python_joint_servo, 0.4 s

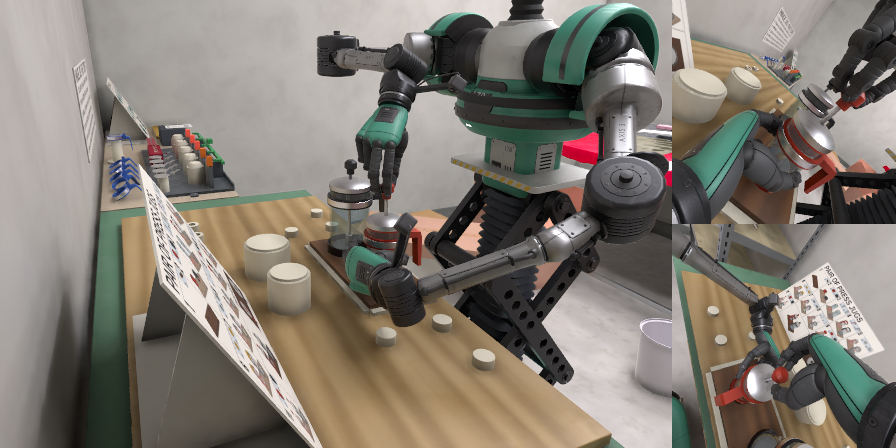R joints 92 20 -91 114 59 -69 58, 386 113 223, 0 -2 -100, 75 66 -1, 29, tips 15 25 124, 24 69 125, 6 69 125, -9 42 57, -22 41 51. L joints 43 44 -62 68 144 -79 -29, 390 118 94, -75 -62 -24, -63 77 0, 63, tips 15 -8 124, 24 -86 125, 6 -87 125, -10 -43 57, -22 -42 52. Torso joints 325. Base. Camera 799 831 466, -38 -85 -36, -92 40 1
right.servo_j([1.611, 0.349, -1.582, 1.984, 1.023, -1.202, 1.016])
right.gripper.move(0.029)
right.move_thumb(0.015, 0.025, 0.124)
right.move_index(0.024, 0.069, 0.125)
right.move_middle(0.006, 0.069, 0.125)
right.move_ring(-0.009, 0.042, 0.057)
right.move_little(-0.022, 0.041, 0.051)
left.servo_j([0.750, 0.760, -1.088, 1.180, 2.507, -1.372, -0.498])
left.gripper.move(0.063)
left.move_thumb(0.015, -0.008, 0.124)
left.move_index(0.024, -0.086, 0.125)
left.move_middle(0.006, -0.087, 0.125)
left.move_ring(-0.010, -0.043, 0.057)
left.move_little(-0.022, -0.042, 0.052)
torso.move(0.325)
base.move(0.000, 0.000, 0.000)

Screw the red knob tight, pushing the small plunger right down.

right.servo_j([1.557, 0.401, -1.523, 1.798, 1.588, -0.974, -0.123])
right.gripper.move(0.031)
right.move_thumb(0.015, 0.024, 0.124)
right.move_index(0.024, 0.070, 0.125)
right.move_middle(0.006, 0.070, 0.125)
right.move_ring(-0.010, 0.040, 0.063)
right.move_little(-0.021, 0.039, 0.058)
left.servo_j([0.751, 0.762, -1.088, 1.184, 2.508, -1.371, -0.496])
left.gripper.move(0.048)
left.move_thumb(0.016, -0.017, 0.124)
left.move_index(0.024, -0.083, 0.125)
left.move_middle(0.005, -0.082, 0.124)
left.move_ring(-0.011, -0.042, 0.057)
left.move_little(-0.022, -0.041, 0.052)
torso.move(0.324)
